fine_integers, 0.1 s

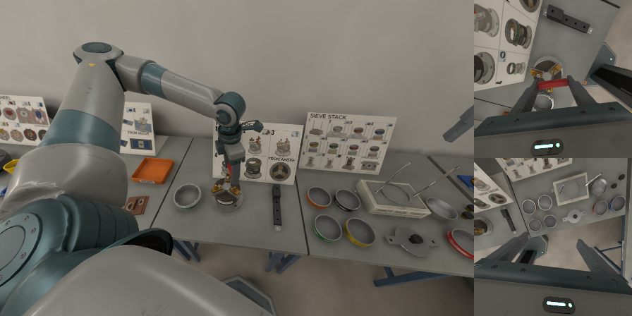R 582 -295 474, 0 0 -100, 0 -100 0, 128. L 436 239 219, 0 1 -100, -64 -77 -1, 74. Base. Camera 125 40 682, 60 34 -72, 49 -87 0
58243,-29504,47371,-31392,-13,-23,12800,43563,23915,21870,-29463,10706,-33,7379,0,0,0

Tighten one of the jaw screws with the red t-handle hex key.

58254,-29535,47367,-31399,-12,10,12800,43613,23803,21697,-24471,19620,-53,6391,2,-12,1
